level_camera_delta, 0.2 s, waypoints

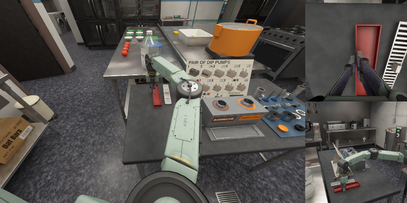R -3 508 656, 0 100 0, 100 0 9, 2. Base. Camera 1335, 0 69 72, 100 0 0

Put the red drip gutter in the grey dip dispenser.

R493459371500474500498 B500500500
